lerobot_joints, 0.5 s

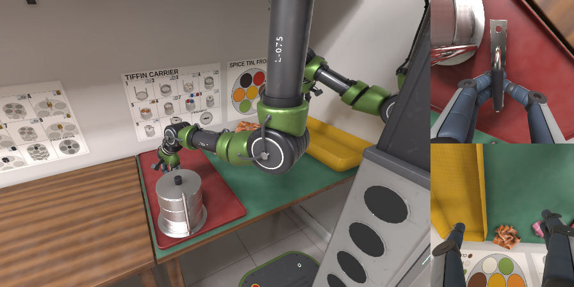R joints -17 -11 123 -44 -104 -94, 417 -202 234, 18 0 -98, -17 99 -3, 126, tips 0 -75 146, 12 74 147, -12 74 147. L joints 25 -10 93 -8 -43 -168, 415 391 49, 0 0 -100, 83 55 0, 0, tips 0 -1 139, 12 -2 143, -12 -2 143. Torso joints 768. Base. Camera -228 466 570, 80 -33 -50, -40 -92 -4
{"right_j1.pos": -17.3, "right_j2.pos": -10.7, "right_j3.pos": 123.4, "right_j4.pos": -44.4, "right_j5.pos": -104.1, "right_j6.pos": -93.5, "right_grip.pos": 100, "right_thumb_x.pos": 0.0, "right_thumb_y.pos": -74.9, "right_thumb_z.pos": 145.6, "right_index_x.pos": 11.5, "right_index_y.pos": 73.6, "right_index_z.pos": 146.7, "right_middle_x.pos": -11.5, "right_middle_y.pos": 73.7, "right_middle_z.pos": 146.7, "left_j1.pos": 25.4, "left_j2.pos": -10.3, "left_j3.pos": 92.9, "left_j4.pos": -7.9, "left_j5.pos": -43.2, "left_j6.pos": -168.0, "left_grip.pos": 0, "left_thumb_x.pos": 0.0, "left_thumb_y.pos": -1.3, "left_thumb_z.pos": 139.2, "left_index_x.pos": 11.5, "left_index_y.pos": -1.9, "left_index_z.pos": 142.9, "left_middle_x.pos": -11.5, "left_middle_y.pos": -1.8, "left_middle_z.pos": 143.3, "t1.pos": 767.8, "forward.pos": 0.0, "left.pos": 0.0, "turn_left.pos": 0.0}

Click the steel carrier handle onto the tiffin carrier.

{"right_j1.pos": -17.3, "right_j2.pos": -10.7, "right_j3.pos": 123.4, "right_j4.pos": -44.4, "right_j5.pos": -104.1, "right_j6.pos": -93.5, "right_grip.pos": 100, "right_thumb_x.pos": 0.0, "right_thumb_y.pos": -74.8, "right_thumb_z.pos": 145.6, "right_index_x.pos": 11.5, "right_index_y.pos": 73.6, "right_index_z.pos": 146.8, "right_middle_x.pos": -11.5, "right_middle_y.pos": 73.6, "right_middle_z.pos": 146.8, "left_j1.pos": 25.4, "left_j2.pos": -10.3, "left_j3.pos": 93.0, "left_j4.pos": -7.9, "left_j5.pos": -43.2, "left_j6.pos": -168.0, "left_grip.pos": 0, "left_thumb_x.pos": 0.0, "left_thumb_y.pos": -17.3, "left_thumb_z.pos": 129.2, "left_index_x.pos": 11.5, "left_index_y.pos": 14.2, "left_index_z.pos": 135.0, "left_middle_x.pos": -11.5, "left_middle_y.pos": 13.9, "left_middle_z.pos": 135.0, "t1.pos": 767.8, "forward.pos": 0.0, "left.pos": 0.0, "turn_left.pos": 0.0}
